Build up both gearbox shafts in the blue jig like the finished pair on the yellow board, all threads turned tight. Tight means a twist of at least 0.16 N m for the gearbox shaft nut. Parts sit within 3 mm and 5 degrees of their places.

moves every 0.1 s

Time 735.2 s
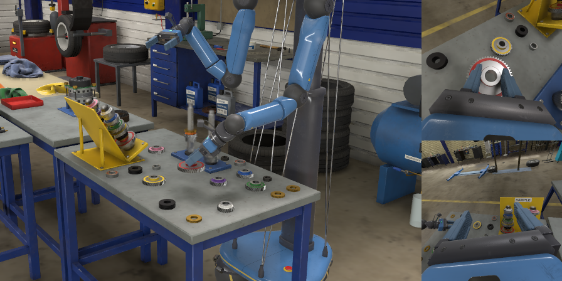C517 R439577853446531422418500557094e523618889 L479670749428568515521500598043e584616788

L507456536500513501500
L508456538501512502500
L508457539501512502500
L509458539500512501500
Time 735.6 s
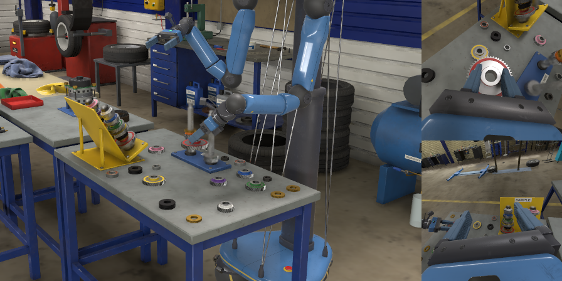C517 R438577853446531422418500557094e523618889 L483652765432567529538500592043e589617793

L510458540500512501500
L511459541501512501500
L512461542501512501500
L513464542501512502500
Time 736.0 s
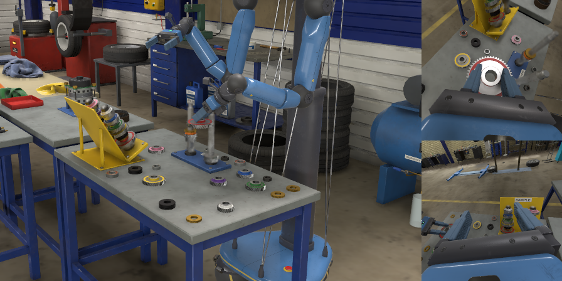C517 R438577853446531422418500557094e523618889 L487636782438568540554499584043e591618796

L514467543501512502500
L516474543501513501500
L516481541500513501500
L515489536500512501500
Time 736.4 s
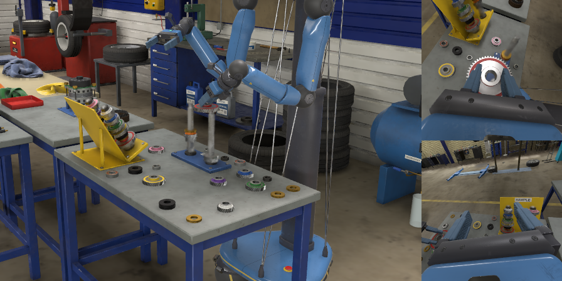C517 R439577853446531422418500557094e523618889 L494626800446567550568500573043e593618798

L514495530500511501500
L512499523501510501500
L509500517501507501500
L506502510501504500500
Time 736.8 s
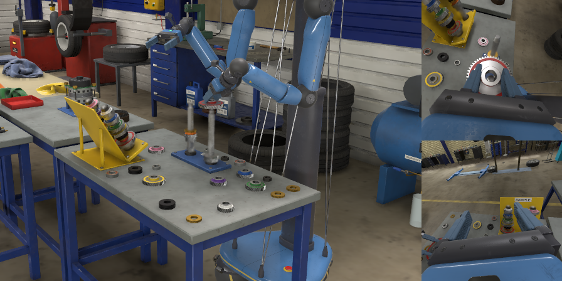C517 R438577853446531422418500557094e523618889 L498626811453567558578500563043e596618800

L503502503
L501501500
hold
hold
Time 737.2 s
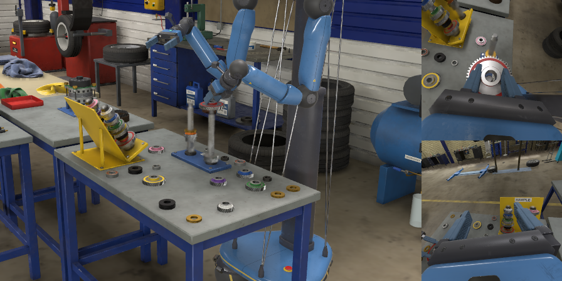C517 R438577853446531422418500557094e523618889 L499627812454567558578500562043e596619800

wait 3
L501497500
hold
hold
L502503500
L502509500500500501500
L501513500
